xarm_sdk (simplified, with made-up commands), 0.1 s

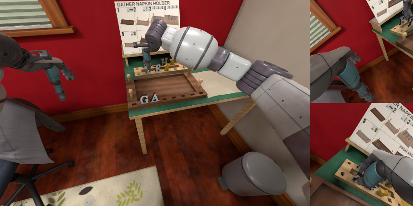R 915 -125 84, 6 1 -100, 100 2 6, 12, tips 21 41 154, 29 75 155, 6 71 155. L 730 279 135, 0 0 -100, -100 0 0, 119, tips 22 14 152, 30 -130 154, 6 -130 154. Base. Camera 257 -18 459, 65 -15 -75, -23 -97 0
right.set_servo_cartesian([915.1, -125.3, 83.6, 176.4, -0.4, 91.0])
right.set_gripper_position(85)
right.move_thumb(21.4, 40.7, 154.0)
right.move_index(29.3, 75.0, 155.1)
right.move_middle(5.9, 71.1, 155.1)
left.set_servo_cartesian([730.4, 278.7, 135.3, 180.0, 0.0, -90.0])
left.set_gripper_position(850)
left.move_thumb(21.5, 13.6, 151.9)
left.move_index(29.9, -129.6, 153.6)
left.move_middle(5.8, -130.1, 154.5)
base.move(0.0, 0.0, 0.0)

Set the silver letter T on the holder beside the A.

right.set_servo_cartesian([915.1, -125.3, 83.3, 176.4, -0.4, 91.0])
right.set_gripper_position(73)
right.move_thumb(21.8, 39.5, 153.3)
right.move_index(29.3, 68.0, 154.1)
right.move_middle(5.9, 71.0, 154.8)
left.set_servo_cartesian([730.5, 278.6, 135.2, 180.0, 0.0, -90.0])
base.move(0.1, 0.0, 0.0)
